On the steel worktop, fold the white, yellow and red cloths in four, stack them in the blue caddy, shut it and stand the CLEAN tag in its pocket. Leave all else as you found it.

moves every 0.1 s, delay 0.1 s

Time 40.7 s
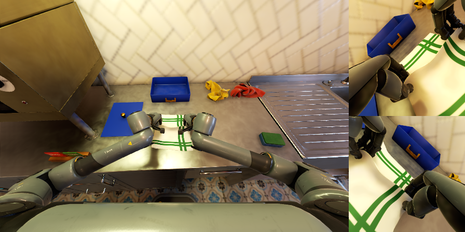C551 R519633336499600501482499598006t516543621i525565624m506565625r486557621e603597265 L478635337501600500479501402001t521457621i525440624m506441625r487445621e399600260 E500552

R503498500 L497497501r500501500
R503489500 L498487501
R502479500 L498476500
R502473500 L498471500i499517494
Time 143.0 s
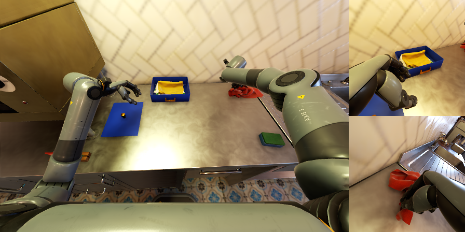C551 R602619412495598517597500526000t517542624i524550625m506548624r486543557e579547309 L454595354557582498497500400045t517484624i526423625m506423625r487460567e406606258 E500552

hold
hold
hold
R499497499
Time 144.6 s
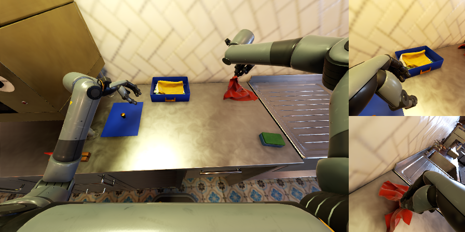C551 R592588403495599514596501529000t517542624i524550625m506548624r486543557e589524301 L454595354557582498496500400045t517484624i526423625m506423625r487460567e406606258 E500552

R474459484496496500500e500476490
R471459483496495500500e498478492
R471459483495495500500e496479491
R470459483495495501500
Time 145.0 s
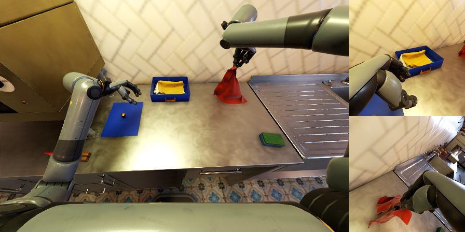C551 R580571396494599508593502536000t517542624i524550625m506548624r486543557e589513296 L454595354557582498496500400045t517484624i526423625m506423625r487460567e406606258 E500552

R469460483495495501500
R468462481495495500500
R467464481495496501500
R466468480496496502500e489483495
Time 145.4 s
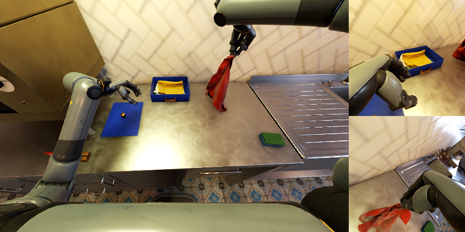C551 R566554387493600502590505542000t517542624i524550625m506548624r486543557e587505293 L454595354557582498496500400045t517484624i526423625m506423625r487460567e406606258 E500552

R465470479496496502500
R463473477496496502500
R462476476496497503500
R462479475497498503500
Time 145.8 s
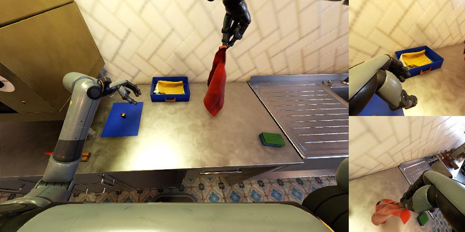C551 R550541377491599496588510547000t517542624i524550625m506548624r486543557e583499291 L454595354557582498496500400045t517484624i526423625m506423625r487460567e406606258 E500552

R462483475497498503500
R464486476497498503500e488489496
R467489478498498504500e489489495
R471491481498499503500
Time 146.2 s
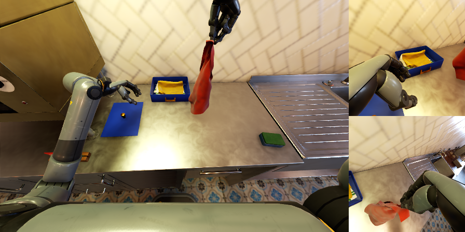C551 R534534366486599492586516549000t517542624i524550625m506548624r486543557e579494289 L454595354557582498497500400045t517484624i526423625m506423625r487460567e406606258 E500552

R476492484498499503500
R481494488
R486495491499499502500
R491497493
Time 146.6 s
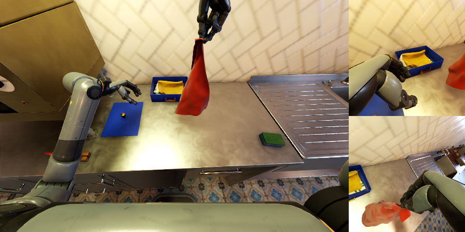C551 R523531359483598490584520550000t517542624i524550625m506548624r486543557e575491287 L454595354557582498497500400045t517484624i526423625m506423625r487460567e406606258 E500552

R494498496499500501500
R497499498
hold
hold
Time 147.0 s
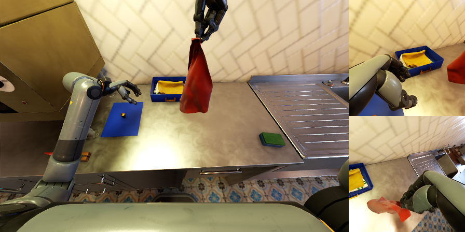C551 R522530358482598489584521550000t517542624i524550625m506548624r486543557e574491287 L454595354557582498497500400045t517484624i526423625m506423625r487460567e406606258 E500552

hold
hold
hold
hold
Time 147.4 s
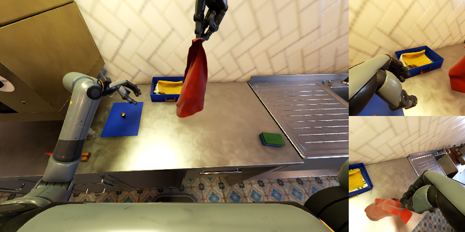C551 R522530358482598489584521550000t517542624i524550625m506548624r486543557e574491287 L454595354557582498497500400045t517484624i526423625m506423625r487460567e406606258 E500552

hold
hold
hold
hold
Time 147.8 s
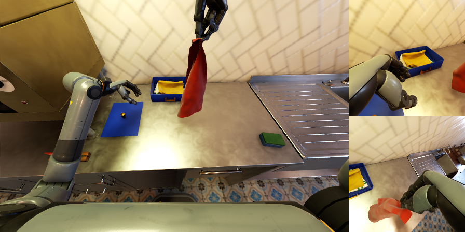C551 R522530358482598489584521550000t517542624i524550625m506548624r486543557e574491287 L454595354557582498497500400045t517484624i526423625m506423625r487460567e406606258 E500552

hold
hold
hold
hold
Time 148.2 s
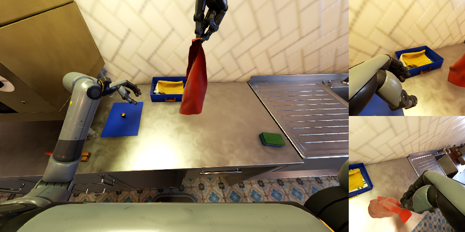C551 R522530358482598489584521550000t517542624i524550625m506548624r486543557e574491287 L454595354557582498497500400045t517484624i526423625m506423625r487460567e406606258 E500552

hold
hold
hold
hold
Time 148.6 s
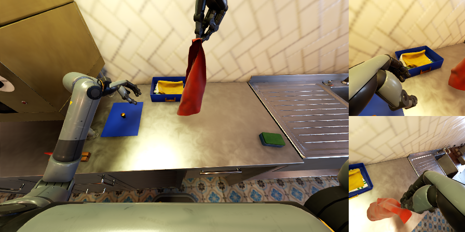C551 R522530358482598489584521550000t517542624i524550625m506548624r486543557e574491287 L454595354557582498497500400045t517484624i526423625m506423625r487460567e406606258 E500552

hold
hold
hold
hold
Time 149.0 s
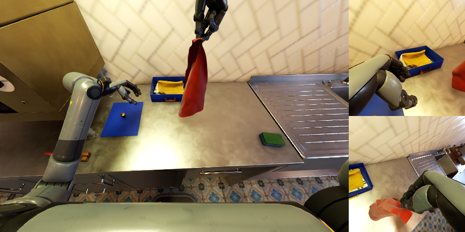C551 R522530358482598489584521550000t517542624i524550625m506548624r486543557e574491287 L454595354557582498497500400045t517484624i526423625m506423625r487460567e406606258 E500552

hold
hold
hold
hold
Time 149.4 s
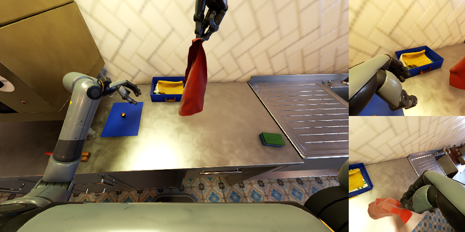C551 R522530358482598489584521550000t517542624i524550625m506548624r486543557e574491287 L454595354557582498497500400045t517484624i526423625m506423625r487460567e406606258 E500552

hold
hold
hold
hold
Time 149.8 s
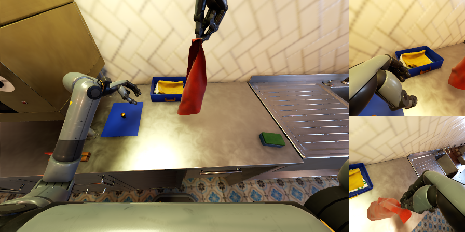C551 R522530358482598489584521550000t517542624i524550625m506548624r486543557e574491287 L454595354557582498497500400045t517484624i526423625m506423625r487460567e406606258 E500552

hold
hold
hold
hold
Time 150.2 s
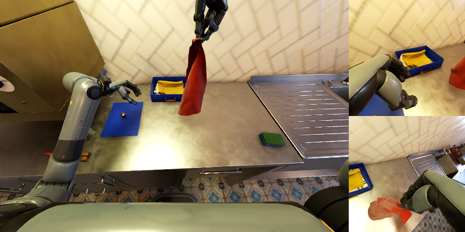C551 R522530358482598489584521550000t517542624i524550625m506548624r486543557e574491287 L454595354557582498497500400045t517484624i526423625m506423625r487460567e406606258 E500552

hold
hold
hold
hold
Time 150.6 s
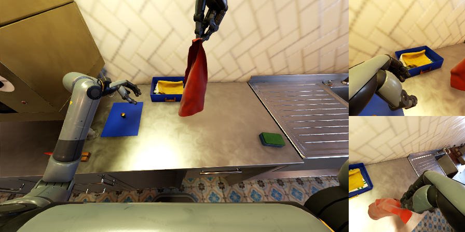C551 R522530358482598489584521550000t517542624i524550625m506548624r486543557e574491287 L454595354557582498497500400045t517484624i526423625m506423625r487460567e406606258 E500552

hold
hold
hold
hold
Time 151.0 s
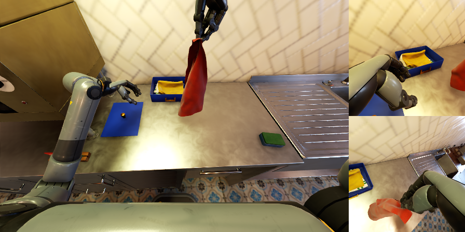C551 R522530358482598489584521550000t517542624i524550625m506548624r486543557e574491287 L454595354557582498497500400045t517484624i526423625m506423625r487460567e406606258 E500552

hold
hold
hold
hold
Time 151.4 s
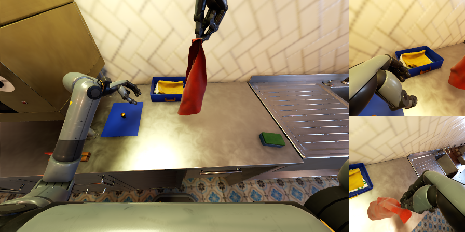C551 R522530358482598489584521550000t517542624i524550625m506548624r486543557e574491287 L454595354557582498497500400045t517484624i526423625m506423625r487460567e406606258 E500552

hold
R500500500500499500500 Lt500497500i500502500m500502500
R500500500500498500500 L501500500500500499500t500496500
R500499500500496500500 L503500499500499498500t501488498i500505499m500506498r500500498
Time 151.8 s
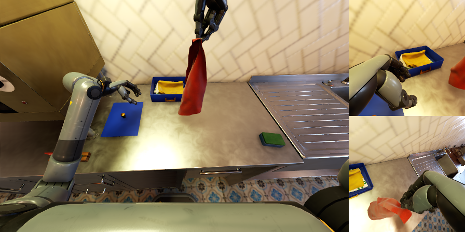C551 R522530358482598489583521551000t517542624i524550625m506548624r486543557e575491287 L454595354558582498496500400041t517482624i526424625m506424625r487460567e407606258 E500552

R500499499500494500500 L504500499501498498500t500498500i500502500m500502500r500500499
R499500499500492500500 L505500499501498497500t500491499i500505500m500505499r500500498
R499499499500490500500 L506499498501498496500t499504501i500500501m500499501r500500501
R499499499500488500500 L507499498502498495500i500499500
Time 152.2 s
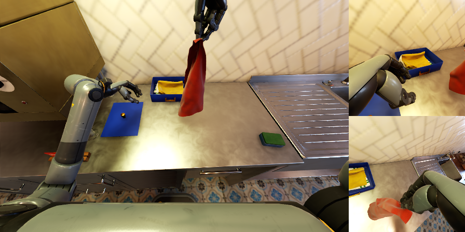C551 R521530358483598487578521559000t517542624i524550625m506548624r486543557e576491287 L456595354561579500499501400030t517475623i526428625m506429624r487460565e408607257 E500552

R498499499500486500500 L508500498502497494500
R498499499500484500500 L509500498502496494500m500499500
R498499499500483501500e509501496 L510500498503496493500
R499499498500482501500 L511500498503496493500
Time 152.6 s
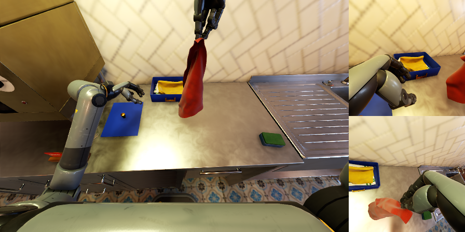C551 R521530357487598484563521575000t517542624i524550625m506548624r486543557e579492287 L460595354567574506505504400037t516480624i526426625m506427625r487460567e411610253 E500552

R499499498500481500500 L511500497503496493500
R498499499500481500500 L511499497503496492500
R498499499500482501500 L511500498502496492500
R498499499500482501500t505532484 L511500498502495493500
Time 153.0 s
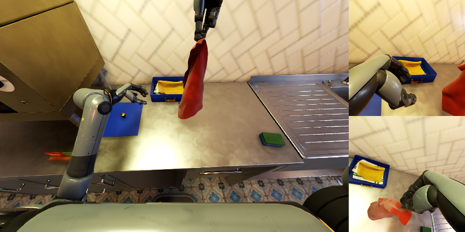C551 R520529357492598481539521590000t515544624i524550625m506544622r486543557e583494286 L465594353575565514511508401037t516480624i526426625m506426625r487460567e416614248 E500552

R498499499500481500500 L511500498503495493500
R498499498500481500500e507502498 L512500498503496492500
R498499498500481501500t501499500i500499500m500507503r500500501 L511500497502496492500
R497499498500481501500i500501500r500499504 L511500497502496492500
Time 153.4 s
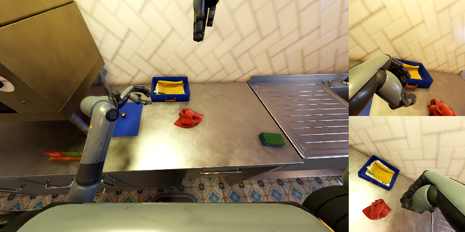C551 R519529356498598479512521597000t516544624i524550625m506544622r486543557e587496285 L470594352580556521519510402037t516480624i526426625m506426625r487460567e423618243 E500552

R498499499500482500500r500498506 L511500498503496493500
R498499499500482500500r500498506 L511500498503496493500e512504487
R498499499500481500500t500504498i500496498m500502500 L511500498503495492500e509503487
R498499498499481500500t500503499m500502501r500500501 L511500498503495492500e510502487
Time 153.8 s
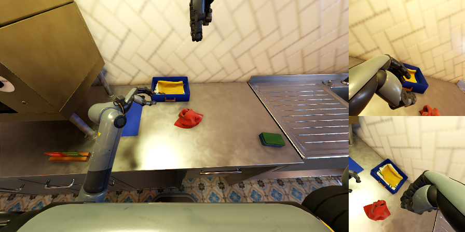C551 R519529356504598480484521596000t517543624i524553626m506547623r487540563e589498285 L475594352584545529527511404037t516480624i526426625m506426625r487460567e430620237 E500552

R497499498499481501500t500501499i500497499m500504502 L511500497503496493500e511502488
R498499499500482501500t500502499 L511500497502496493500e512501488
R498499499500482501500 L512500498502496492500e513501488
R498499498500482500500 L513501499503496492500e513501489
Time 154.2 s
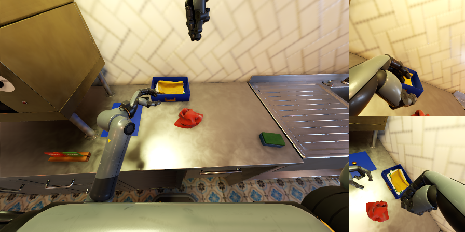C551 R518528355509598481457521588000t518543623i524554625m506547623r487541563e591500286 L480593351586535536535511407037t516480624i526426625m506426625r487460567e434621232 E500552

R498499498500482500500i500497499 L513501499503496493500e514501490
R498499498500484500500r500500499 L513500500502496494500e512501493
R498500499500486500500 L514501501502497494500e510500496
R499500499499488500500i500498499 L514502502502497495500e510500497
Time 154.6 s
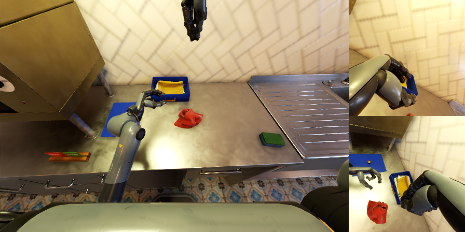C551 R517528354515598485434521572000t518543623i524553625m506548623r487541563e591502288 L486593351587523543542511410037t516480624i526426625m506426625r487460567e441621227 E500552

R499499499500490500500t500502499m500503501 L513502503501497496500e511500499
R499499499500492501500 L512502503501498497500e511500500
R499499499500494501500r500500499 L512501503501499498500e509500502
R500500499500497500500 L510501503e506501503
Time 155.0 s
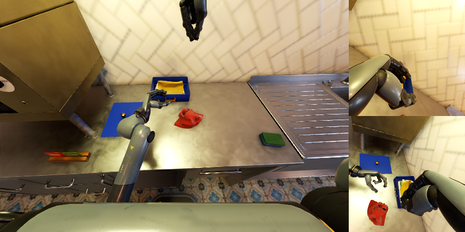C551 R517528354516598487426521564000t517543623i524554625m506549623r487541563e591503289 L491594353587519546545511411037t516480624i526426625m506426625r487460567e444621227 E500552

R500500500t500502499 L509501504500500499500e503501504
R499500500500499500500 L506501503e499500504
L503501502e497500503
R500500500t500502499 Le497500501
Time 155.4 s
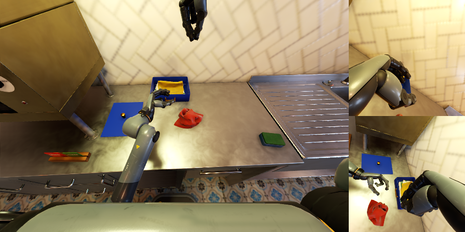C551 R517528354516598487424521562000t517542623i524553625m506550624r487541562e591503289 L495594354587518546545510411037t516480624i526426625m506426625r487460567e446622229 E500552

hold
hold
Rr500501499
R501502500 L500500500500500501500
R504513500500503500500m500500501 L499500499499503506500e478500510
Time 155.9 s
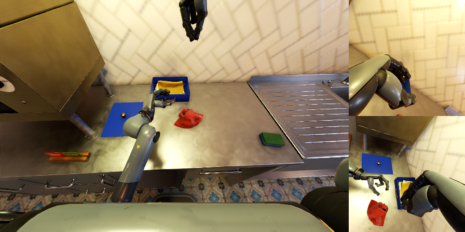C551 R517528354516598487424521562000t517542623i524553625m506550624r487541561e591503289 L495594354587518546545510411037t516480624i526426625m506426625r487460567e445622229 E500552

R508526501501505501500 L497501498497506512500
R510532502502506502500 L495502497496508515500
R511532501502506502500e517508491 L496501497496508516500
R511532501502506502500e515507491 L497501498496508516500
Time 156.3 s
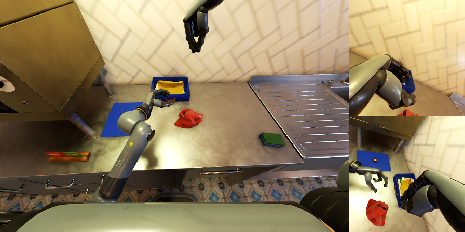C551 R521541355513598488429518568000t517542623i524553625m506550624r487542561e598507286 L493595353585538536533514407037t516480624i526426625m506426625r487460567e429620237 E500552

R510531501502506501500 L497501497496508516500
R510532501502506501500 L497501497496508515500
R510532501502505502500m500500499 L497501498496508515500
R511532501502505502500 L497502498496508516500
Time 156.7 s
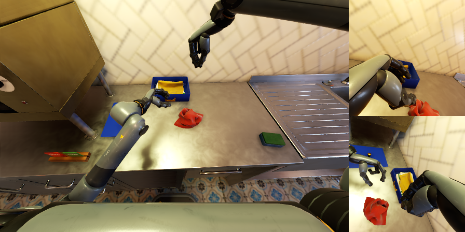C551 R525555356510599490435514575000t517542623i524553625m506550624r487542561e604512283 L492597351578559523518514403037t516480624i526426625m506426625r487460567e416614248 E500552

R511532501502506502500 L497502498496508516500
R510531501502506502500 L497501498496508515500e479480526
R510531501502506501500 L498501497496508515500
R510532501502506501500e508507495 L497502497496508516500
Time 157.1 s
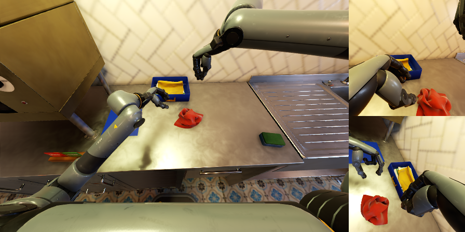C551 R529567356507599492441511580000t517542623i524553625m506550623r487542561e608515281 L490598350566574512505511401037t516480624i526426625m506426625r487460567e409609256 E500552

R510532501502506501500e507507495 L497502498496508516500
R510532501502506502500e507510496 L498502498496508515500
R510534501502505502500e507512497 L499503497496508515500
R509536501502505501500 L499504497498509515500
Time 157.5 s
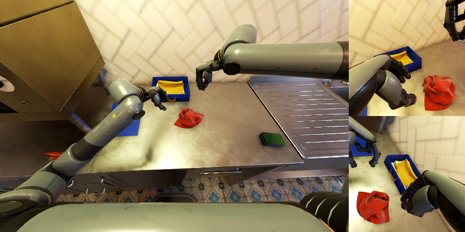C551 R534583357504600494449507586000t517542623i524553625m506550623r487542561e612520279 L489600348545589498489504401037t516480624i526426625m506426625r487460567e404599269 E500552

R508538501502505501500t500502499 L500506497500509515500
R507541501503504502500t500496500i500504500m500505501r500499502 L502508497501509515500
R506544501503503502500t500486501i501513501m500512501r500499504 L503509497502509515500
R505544501502502501500t500480501i502517501m500516502r500499505 L504510497503509515500
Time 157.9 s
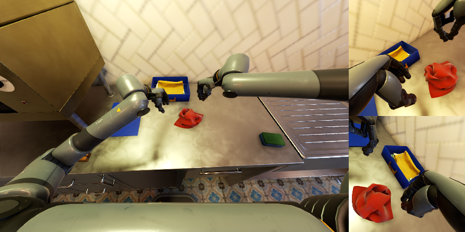C551 R537599358502600497454503589000t517540622i524555625m506553624r487541562e613526280 L489603347525597495476501403037t516480624i526426625m506426625r487460567e404595275 E500552

R504543502502502501500i501515500m500516500r500500504 L504511497504509514500t500502500i500499500m500499500
R502539501m500510500e500518506 L503511497504509513500
R502533500501501501500r500500501e498516506 L503510497504508511500m500499500
R500519499t500499500i500501500m500502500 L502505498503505507500
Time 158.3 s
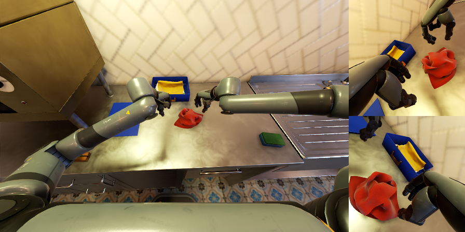C551 R538617359500600499456501590032t517522623i526572625m506570624r487541567e613535283 L490608345504600498463500407039t516481624i526425625m506426625r487460567e404591279 E500552

R500507499
Ri500499500
Rt500501500
hold
hold
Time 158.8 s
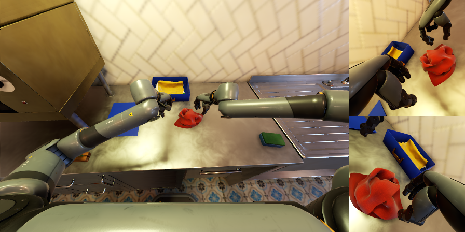C551 R538620359500600499456500590033t517522623i526572625m506571624r487540567e613538283 L490609345500600500461500408040t516481624i526425625m506425625r487460567e405590281 E500552

R500512500
R499524500 L500500500
R499527500
R499525500
